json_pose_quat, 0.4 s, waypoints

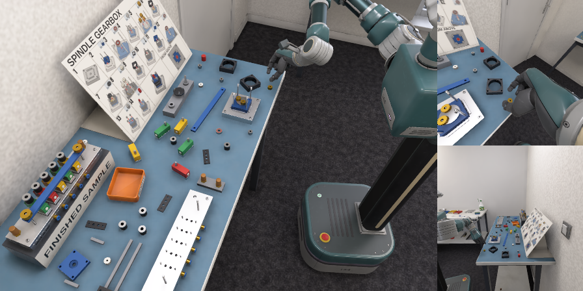R 449 -185 84, 42 9 -90, 21 -98 0, 14, tips 15 27 124, 15 67 126, 6 43 74, -10 40 66, -21 39 59. Base. Camera 579 790 915, 3 -61 -79, -100 -6 0
{"arm": {"position": [0.449, -0.185, 0.084], "rotation": [0.025, -0.970, -0.102, -0.221], "gripper": 0.014, "thumb": [0.015, 0.027, 0.124], "index": [0.015, 0.067, 0.126], "middle": [0.006, 0.043, 0.074], "ring": [-0.010, 0.040, 0.066], "little": [-0.021, 0.039, 0.059]}, "base": [0.000, 0.000, 0.000]}

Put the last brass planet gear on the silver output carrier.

{"arm": {"position": [0.438, -0.203, 0.028], "rotation": [0.002, -0.968, 0.002, -0.252], "index": [0.015, 0.066, 0.125], "ring": [-0.011, 0.040, 0.067]}}
